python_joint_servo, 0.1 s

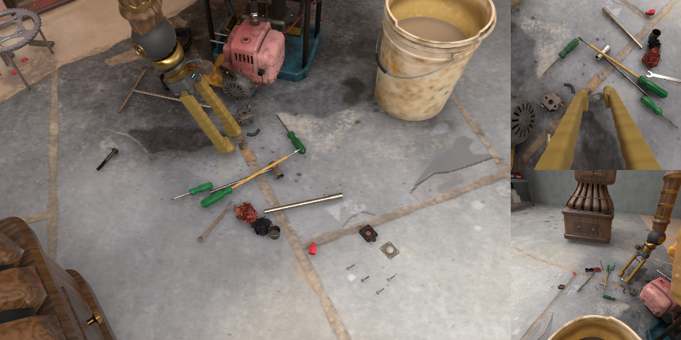R joints -38 91 81 -70 30 156, 743 373 51, 25 -41 -88, -78 -62 7, 35. Camera 432 -293 983, 28 48 -83, 83 -56 -5
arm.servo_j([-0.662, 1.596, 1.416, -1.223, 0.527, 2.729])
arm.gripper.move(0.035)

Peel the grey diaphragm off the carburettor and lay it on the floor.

arm.servo_j([-0.697, 1.626, 1.408, -1.332, 0.592, 2.785])
arm.gripper.move(0.032)
